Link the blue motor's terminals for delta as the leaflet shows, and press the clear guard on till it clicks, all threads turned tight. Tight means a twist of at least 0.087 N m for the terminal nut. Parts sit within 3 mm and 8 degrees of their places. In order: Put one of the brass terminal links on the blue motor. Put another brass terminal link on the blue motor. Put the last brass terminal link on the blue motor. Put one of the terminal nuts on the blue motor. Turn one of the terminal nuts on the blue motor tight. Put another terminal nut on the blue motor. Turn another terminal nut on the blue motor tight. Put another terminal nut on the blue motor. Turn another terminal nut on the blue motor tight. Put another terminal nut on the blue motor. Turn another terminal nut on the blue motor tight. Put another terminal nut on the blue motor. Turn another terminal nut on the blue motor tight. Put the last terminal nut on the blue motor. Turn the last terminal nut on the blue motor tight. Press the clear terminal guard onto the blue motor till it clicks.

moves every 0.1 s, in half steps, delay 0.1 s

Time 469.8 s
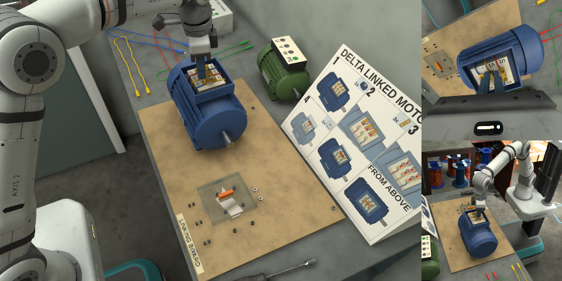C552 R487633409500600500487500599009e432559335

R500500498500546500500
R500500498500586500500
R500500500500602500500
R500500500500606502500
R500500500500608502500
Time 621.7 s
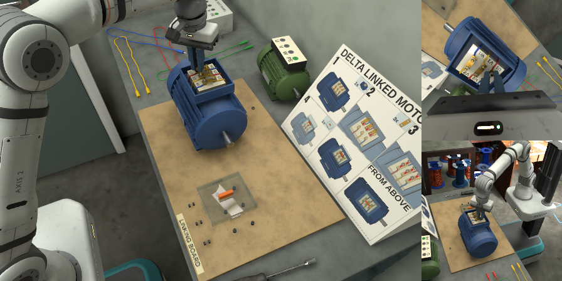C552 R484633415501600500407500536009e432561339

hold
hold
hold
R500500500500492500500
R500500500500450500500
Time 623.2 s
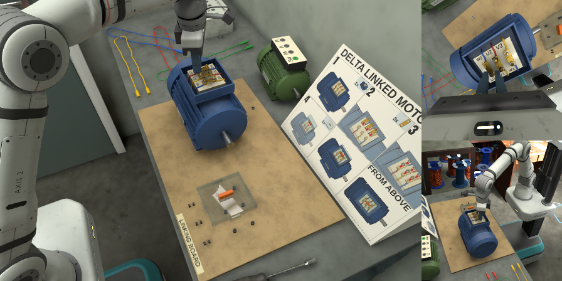C552 R484633415500600500517500402014e432561339

R500500500500386498500
R500498500500384498500
R500498500500384500500
R500500500500386500500
R500500500500386498500
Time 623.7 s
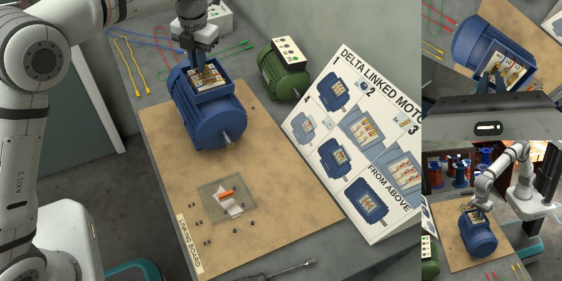C552 R484633415499600500592501460014e432561339

R500500500500386498500
R500500500500386498500
R500500498500384498500
R498498498500384500500
R498498500500386500500
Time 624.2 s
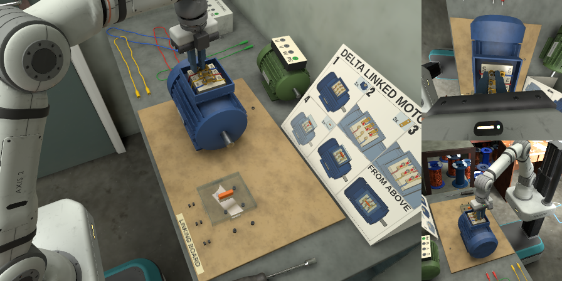C552 R484633415500600500578500563014e432561339

R500500500500386498500
R500500500500384498500
R500500500500392500500
R500500500500434500500
R500500500500478500500
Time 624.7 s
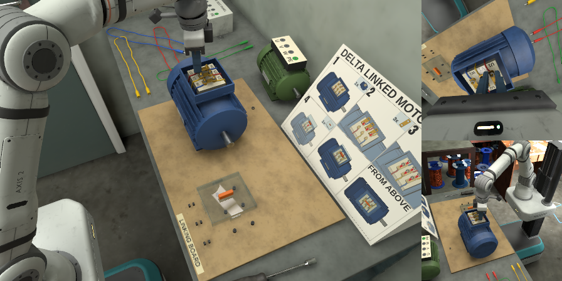C552 R484633415500600499485501599014e432561339

hold
hold
R500500500500500500486
hold
hold
hold
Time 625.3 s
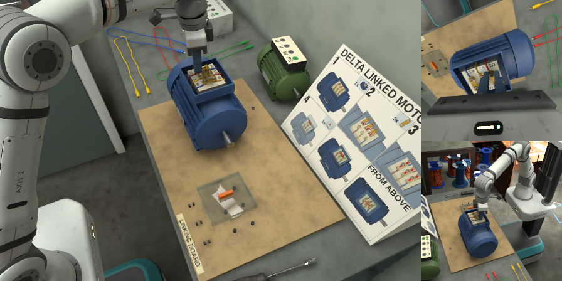C552 R484633415500600499483501599010e432561339

hold
hold
R500498498500508500500
R500498498500548500500
R500498498500592500500
R500498500500612500500
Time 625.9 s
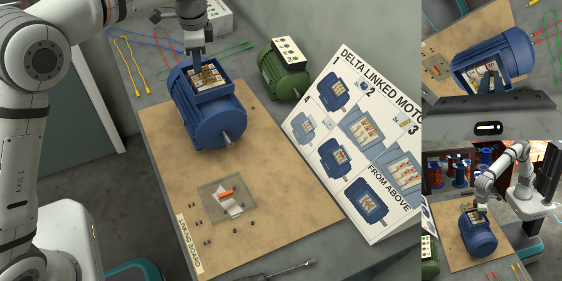C552 R484633415500600500509500600009e432561339

R500500500500614502500
R500500500500614502500
R500500500500614500500
R500500500500614500500
R500500500500616502500
